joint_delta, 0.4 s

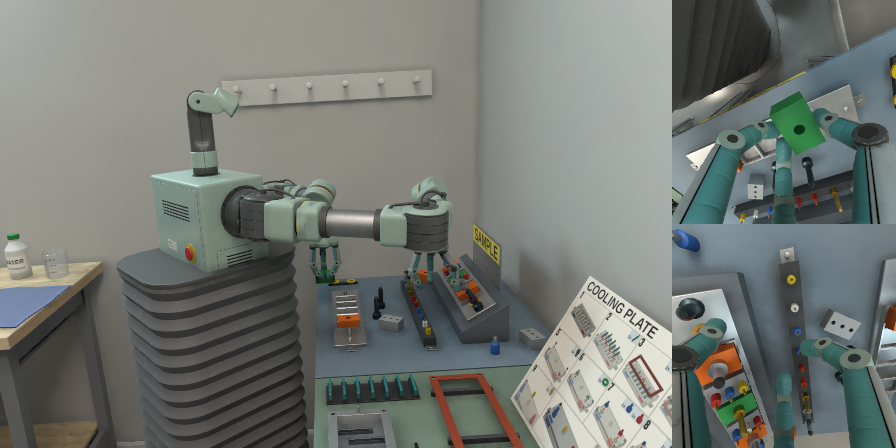R joints 85 63 -83 107 -129 113 85, 458 -360 984, 0 0 -100, -20 98 0, 71, tips 0 -75 147, 24 14 147, -24 14 146. L joints 79 7 -83 115 -142 125 118, 352 -44 963, 0 0 -100, 57 82 0, 29, tips 0 43 149, 11 -6 146, -10 -6 146. Torso joints 401. Base. Camera -593 -1238 1502, 62 74 -25, 76 -65 -6

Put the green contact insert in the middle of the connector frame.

R501499500501500501501501t500500500i500500500m500500500 L468345449333470442486485t500488498i498508498m501508498 B500500500
